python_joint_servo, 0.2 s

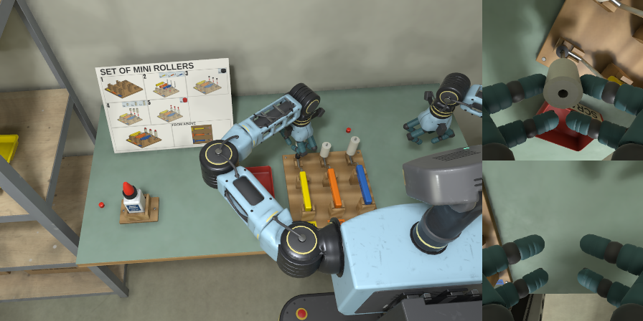R joints 94 54 -93 105 -87 90 -39, 468 -221 987, 0 0 -100, 0 -100 0, 28, tips 19 -22 109, 19 22 109, -19 22 109, -19 -22 109. L joints 88 41 -91 96 88 -88 85, 497 162 955, 0 1 -100, -87 -50 0, 22, tips 19 19 108, 19 -19 109, -19 -11 105, -19 11 105. Torso joints 709. Base. Camera -212 357 1992, 54 -2 -84, -6 -100 -2
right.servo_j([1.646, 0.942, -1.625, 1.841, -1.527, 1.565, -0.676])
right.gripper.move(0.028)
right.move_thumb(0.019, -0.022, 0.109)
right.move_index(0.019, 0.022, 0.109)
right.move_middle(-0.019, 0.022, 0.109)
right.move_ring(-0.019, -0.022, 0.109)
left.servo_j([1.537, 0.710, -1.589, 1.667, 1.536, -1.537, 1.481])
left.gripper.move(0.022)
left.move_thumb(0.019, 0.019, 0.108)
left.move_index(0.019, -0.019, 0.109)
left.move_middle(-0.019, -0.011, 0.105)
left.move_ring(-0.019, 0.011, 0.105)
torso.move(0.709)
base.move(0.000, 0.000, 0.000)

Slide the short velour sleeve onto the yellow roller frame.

right.move_middle(-0.019, 0.022, 0.108)
right.move_ring(-0.019, -0.021, 0.109)
left.servo_j([1.503, 0.706, -1.603, 1.662, 1.505, -1.501, 1.482])
left.gripper.move(0.007)
left.move_thumb(0.019, 0.014, 0.106)
left.move_index(0.019, -0.011, 0.104)
left.move_middle(-0.019, -0.012, 0.105)
left.move_ring(-0.019, 0.010, 0.105)
